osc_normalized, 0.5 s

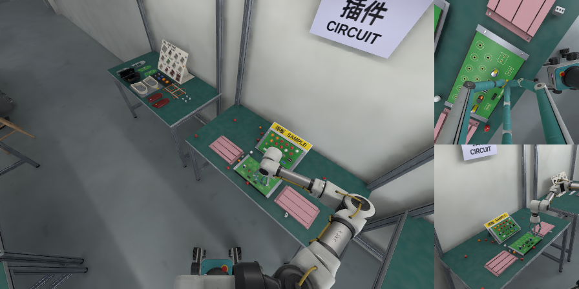R 534 -276 848, 0 0 -100, -71 70 0, 0, tips 0 -9 199, 4 3 198, -4 3 197. Base. Camera 76 -9 1880, 58 1 -81, 0 -100 -1

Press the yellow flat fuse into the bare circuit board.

[0.087, 0.094, -0.106, 0.000, 0.000, 0.000, 0.69, 0.000, 0.000, 0.000, 0.008, -0.003, 0.000, 0.000, 0.000, 0.000, 0.000, 0.000, 0.000]
